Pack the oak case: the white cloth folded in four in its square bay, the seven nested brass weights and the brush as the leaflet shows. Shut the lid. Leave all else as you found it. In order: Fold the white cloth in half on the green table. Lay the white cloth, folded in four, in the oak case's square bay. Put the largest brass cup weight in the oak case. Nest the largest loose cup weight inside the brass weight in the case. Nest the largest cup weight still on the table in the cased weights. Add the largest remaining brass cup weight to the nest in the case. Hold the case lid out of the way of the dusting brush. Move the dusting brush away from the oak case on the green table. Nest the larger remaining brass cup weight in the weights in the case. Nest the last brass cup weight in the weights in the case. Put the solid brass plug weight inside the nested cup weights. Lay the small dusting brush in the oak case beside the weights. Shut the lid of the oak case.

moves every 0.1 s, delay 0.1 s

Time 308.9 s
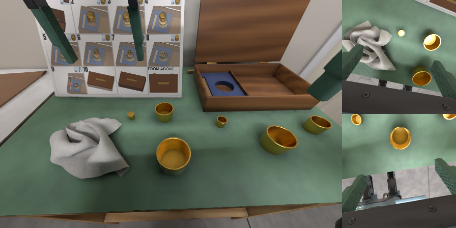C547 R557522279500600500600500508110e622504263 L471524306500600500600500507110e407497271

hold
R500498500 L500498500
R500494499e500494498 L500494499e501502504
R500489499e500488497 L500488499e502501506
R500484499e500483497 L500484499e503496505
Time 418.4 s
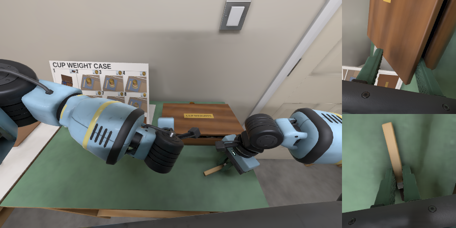C547 R546619291477597492467500594013e630553271 L497598323503564576498576436051e424534295

R500500500
hold
R500500500500500500540
R500500500500500500540
R500500500500500500540
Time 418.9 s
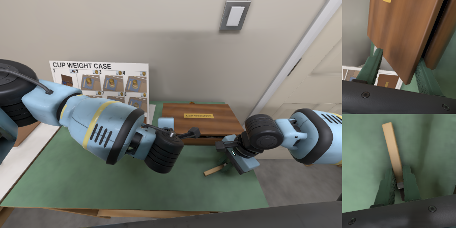C547 R546619291477597492467500594021e630553270 L497598323503564576498577436051e424534295

R500500500500500500530
hold
hold
R500495500
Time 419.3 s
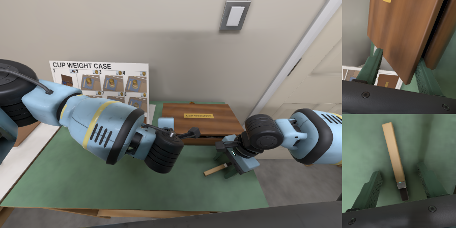C547 R546619291477597492467500594059e630553270 L497598323503564576498577436051e424534295

R500485501500502500500
R500472501500505500500
R500460501499508499500
R499452503499511499500e501479501
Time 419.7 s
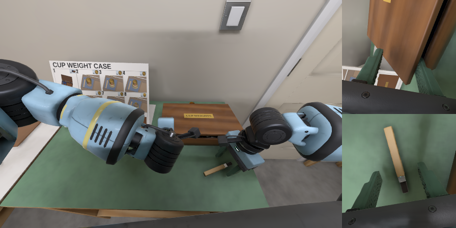C547 R546610292477597493472500596059e631550270 L497598323503564576498577436051e424534295

R497449508499512499500e499477504
R495456514499514499500e495480508
R493471523499518499500
R491485529499524499500
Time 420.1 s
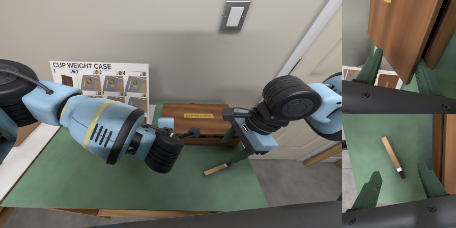C547 R545591296477597497492501600059e630542272 L497598323503564577498577436051e424534295

R490493532499528499500
R490498536499529498500
R489501541499529498500
R487501543499530498500e476494523
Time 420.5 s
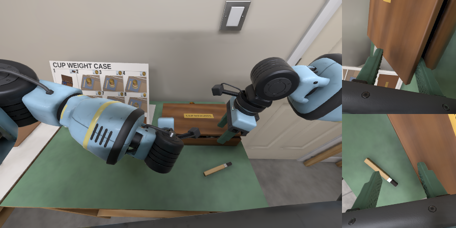C547 R541588311480598504533503594059e624540279 L497598323503564576498577436051e424534295

R487501544499530498500
R487500545499530499500
R488501544499530499500
R489500541500530498500
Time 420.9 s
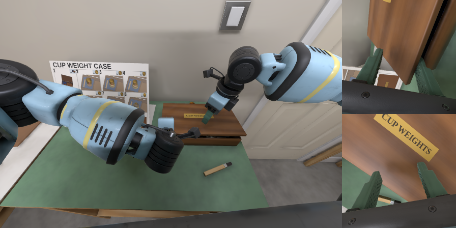C547 R535588330485599509571504570059e613538289 L497598323503564576498577436051e424534295

R491500534500529498500e475494515
R493501529499529498500
R495502526499530498500
R494504530500526499500
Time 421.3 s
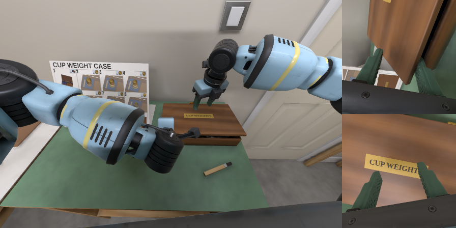C547 R532589345494599512594502533059e601536296 L497598323503564576498577436051e424534295

R493508540500518499500
R493512548500512499500e462504514
R495516550500509499500e458505513
R498516545501508499500
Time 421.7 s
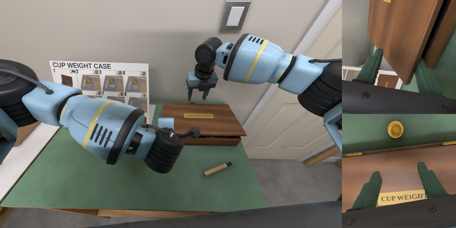C547 R529593363499599512600501507059e587537302 L497598323503564576498576436051e424534295

R500516536501507500500
R501512524501505500500
R501505511
hold
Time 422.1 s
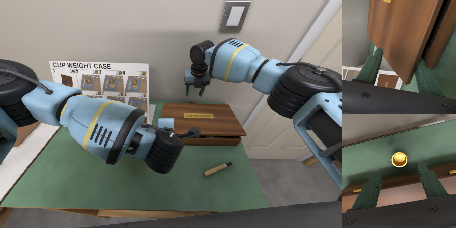C547 R529598376500599512600500497059e572541305 L497598323503564576499576436051e424534295

R500500500
R500500500500500500500
hold
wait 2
R499512501
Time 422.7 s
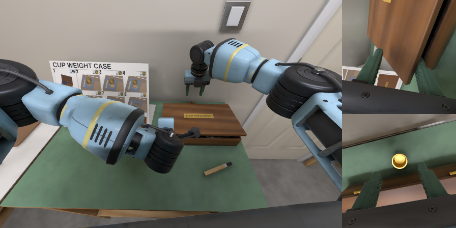C547 R529598376500599512600500497059e572541306 L497598323503564576498577436051e424534295

R499523502
R500527502
R501523502
R500520501
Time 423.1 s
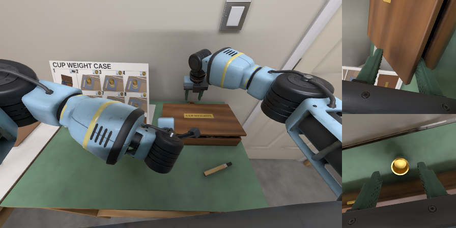C547 R529607377500599512600500497059e570546306 L497598323503564576498576436051e424534295

R499518500
R500517500
R500515500
R500509500
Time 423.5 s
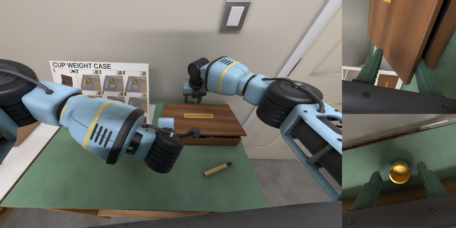C547 R529615377500599512600500497059e569550306 L497598323503564576498577436051e424534295

hold
hold
hold
R500500500500500500460
R500500500500500500460
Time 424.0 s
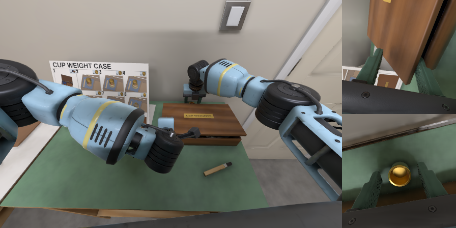C547 R529616377500599512600500497059e569552305 L497598323503564576498577436051e424534295

R500500500500500500460
R500500500500500500461
hold
hold
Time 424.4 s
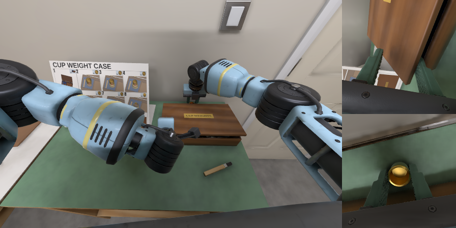C547 R529616377500599512600500497034e569552305 L497598323503564576498577436051e424534295

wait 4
R500499500
R500492500
R500483501
R500473501e503483501
R500467500e503480501
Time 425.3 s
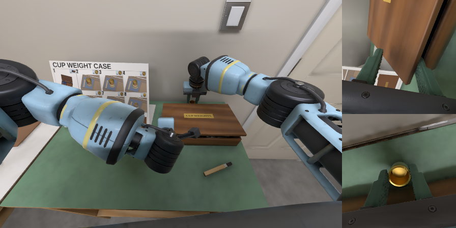C547 R529612377500599512600500497034e569550306 L497598323503564576498576436051e424534295

R501464500e503480500
R500464500
R500470500
R500478500
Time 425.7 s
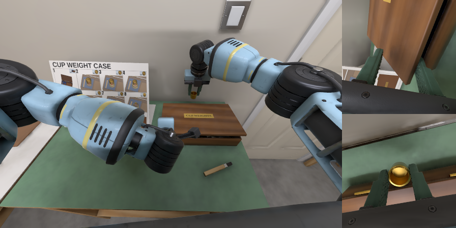C547 R529596377500599512600500497034e571541306 L497598323503564576498577436051e424534295

R500489500
R500496500
hold
hold
R500487497
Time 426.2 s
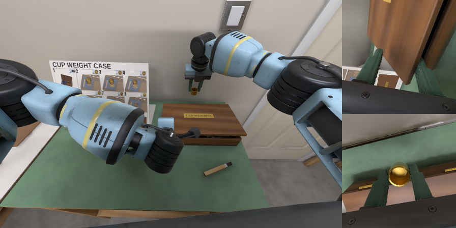C547 R529592377500599512600500497034e570538306 L497598322503564576498577436051e424534295

R500473492
R503463484
R506464476e526479493
R512471467e537483490
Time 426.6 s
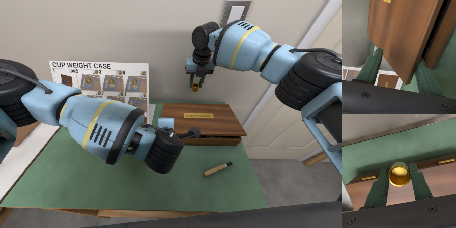C547 R529582373500599512600500497034e575534305 L497598322503564576498577436051e424534295

R517483459e544490487
R521493456e545495485
R522498455e543498483
R523501454e543502480
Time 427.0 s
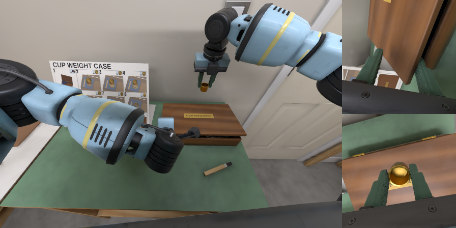C547 R536574357500599513600500497034e592529299 L497598323503564577498577436051e424534295

R523500454e539501479
R522500454e537500477
R522501454
R522501454
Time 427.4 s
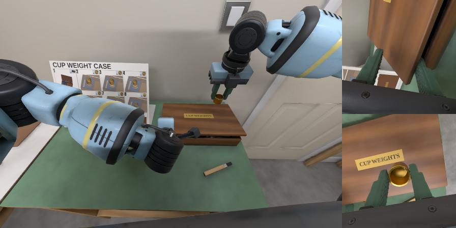C547 R545573337500599513600500497034e610529290 L497598323503564576498577436051e424534295

R522500455
R522500455
R521501457 L500498501
R517501464e521502476 L500489503499499501500
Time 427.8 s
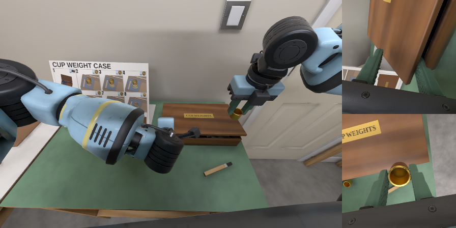C547 R555573318500599513600500497034e623530278 L497598322503564576498577436051e424534295

R512500474e515499481 L500478507498499501500e501491498
R506500486 L500470512496500500500e492482496
R502501495 L500468515495500500500e490480495
L500462520495499500500e492477494
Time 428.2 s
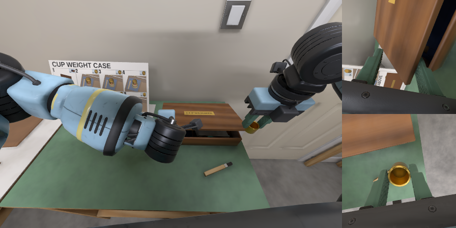C547 R560573306500599512600500497034e630530270 L497589324502567574498574433051e423529294

L500466521494500500500e494481495
Re500499499 L500467524494500500500e495483495
L500468528494500499500e500486496
Re500503501 L500474531493500500500
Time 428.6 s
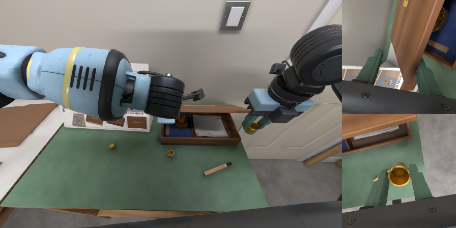C547 R560574306500599512600500497034e630530270 L497575334501573569498569427051e420521292

L500477535493500500500
L500484536493500500500
L501485537494500500500
L501490535495500500500
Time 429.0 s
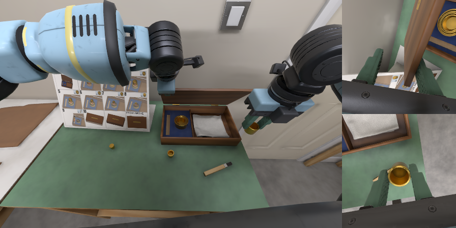C547 R560574306501599512600500497034e630531270 L497565348501580560498560420051e423519291

L501493533496500499500
L500497528497500500500e516503502
L500499523497500500500e518500502
L501500520497500500500
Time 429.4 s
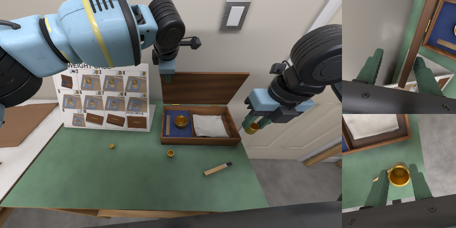C547 R560574306500599512600500497034e630531270 L498561362501584554498554416050e431520293

L500500519498500500500
L500502516498500500500
L501501513
L501500511499500500500
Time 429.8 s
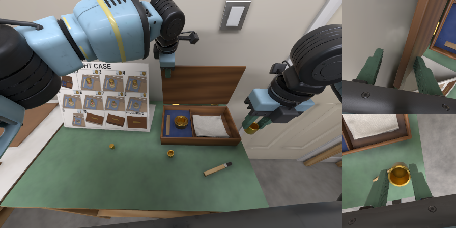C547 R560574306500599512600500497034e630531270 L498562371501586550498550414050e438522294

L500500511
L500501510499500500500
L500502510
L501501510499500500500
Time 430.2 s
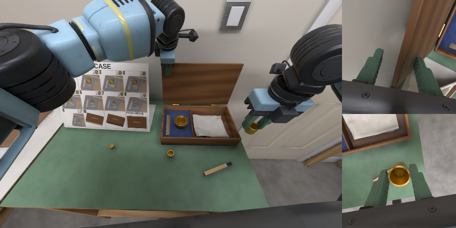C547 R560574306500599512600500497034e630531270 L498562375501587549498549413050e444524294

L500499509499500500500
L500490500
L500481490
L498477484
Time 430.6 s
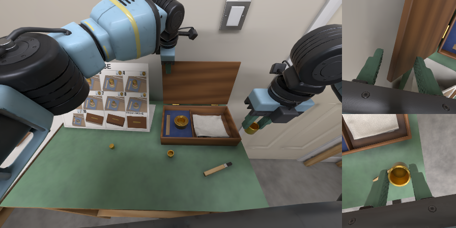C547 R560574306500599512600500497034e630531270 L498561378501588547497547412050e448524293

R498500501 L496481480499498499500
R489504508 L491488474498491498500e476485497
R478507516 L487496469497483496500
R468510523 L483500462497479495500
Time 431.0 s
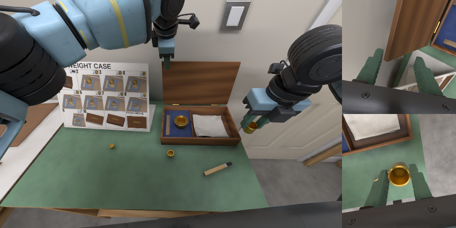C547 R558574307500599512600500497034e629531272 L496553369499588547503547412050e440518292

R463512528 L480502456496479495500
R460513529 L475505454496480495500
R460513528 L473510458496480495500e463498493
R460513529 L474512466496478494500e470498493
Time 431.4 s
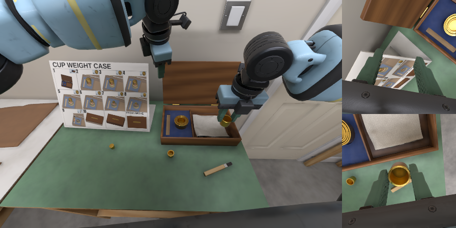C547 R544579318501599512600500497034e615531286 L487553351493591542533542415050e425515290

R460513529 L476512474496475494500
R460513529 L477513479495474494500
R460514529e457504520 L476516480495473493500
R462516528e460505516 L471518478495473493500
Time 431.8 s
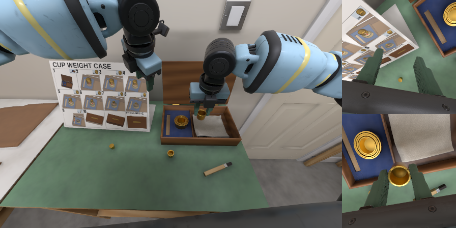C547 R526585331501599511600500497034e598533298 L477559339488594533564533431050e413515288

R466519525e462507513 L467520476495473493500
R477523516 L466521475495473493500
R490523508 L468520477496475494500
R498514503 L481512485497484497500
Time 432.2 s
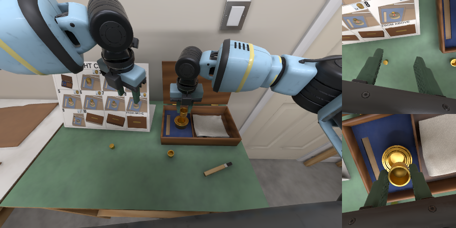C547 R512594341501599512600500497034e582536303 L463567329487597521590520461050e400520284

R500504501
hold
hold
R500508500
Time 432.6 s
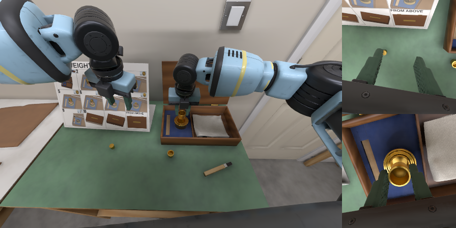C547 R512598342500599512600500497034e581539304 L458570325487598517595517474050e395522282

R500516501
R501519501 L500501500
R501516501
R500514500
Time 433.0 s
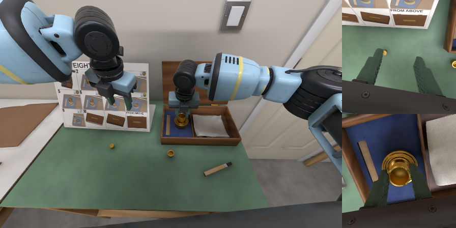C547 R512603342500599512600500497034e581542304 L458570325487598517595517474050e396522282

R500510500
R500505500
hold
hold
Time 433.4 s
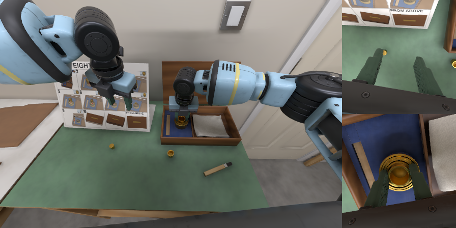C547 R512608342500599512600500497034e581544304 L458570325487598517595517474050e395522282

R500500499500500500517 L496504495499495498500
R500498500 L491508491498489497500
R500490500 L487511487498485496500e486505492
R499482498 L485513485498483496500e483505489
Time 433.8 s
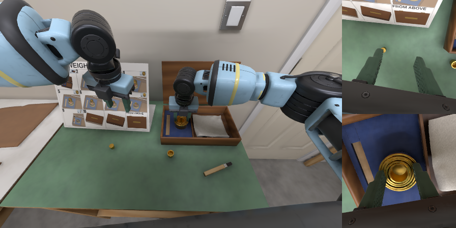C547 R512608342500599512600500497051e581544304 L456572323488598514597514481050e393524281

R496479487499499500500 L485514484497482495500e482507490
R492482475497498500500 L485515484497482495500
R488490464496498500500e499492500 L485514484497482495500
R485496457496498500500 L485514484497482495500
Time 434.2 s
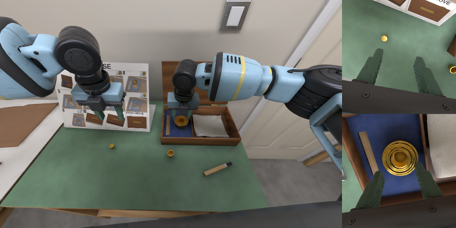C547 R510600337500599510600500499051e582540304 L450578317492599508600507507050e385527276

R484500454496497500500 L486514484497483495500
R484501454495497500500 L486513485497483496500
R485503456495497500500 L489511488497486497500
R486505460495498500500e488501502 L492508491498489497500
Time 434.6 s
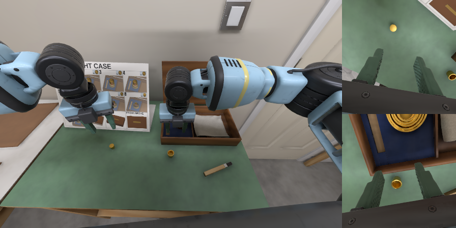C547 R503599317500600504600500502051e579540304 L443584310498600502595501533050e377531270

R491511472 L495505495
R495516486499499500500
R499513495
hold
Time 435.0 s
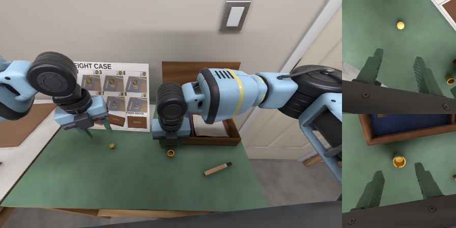C547 R499603305500600500600500505051e576542305 L441587308501600501591499542050e374533267

hold
hold
hold
hold
R500510501
